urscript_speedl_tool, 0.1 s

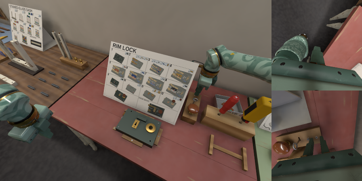R 324 491 436, -1 100 1, 45 0 89, 22. L -333 467 194, 0 100 0, 21 0 98, 0. Base. Head 0 48. Camera 565, 0 74 67, 100 0 0

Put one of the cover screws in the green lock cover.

speedl(in_tool([0.003, 0.001, 0.040, 0.00, 0.00, 0.00]), a=5) # right
rq_move(205) # right
speedl(in_tool([0.000, 0.000, 0.000, 0.00, 0.00, 0.00]), a=5) # left
rq_move(255) # left
set_base([0.000, 0.000, 0.00])
set_head([0.00, 0.00])
